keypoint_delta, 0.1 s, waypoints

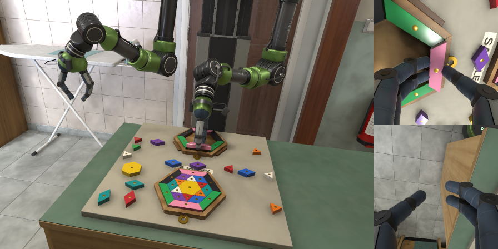R -364 328 833, 0 100 0, 100 0 8, 27, tips 0 -23 145, 12 22 147, -12 22 147. L 63 424 710, -3 98 -18, -16 -19 -97, 15, tips 0 17 145, 12 -16 147, -12 -15 147. Base. Camera 1307, 2 45 89, 100 -5 0

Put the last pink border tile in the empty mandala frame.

R500500500506499500497499501t500501500i500500500m500501500 L500505502502502515497497486t500494498i500505498m500506498 B500500500
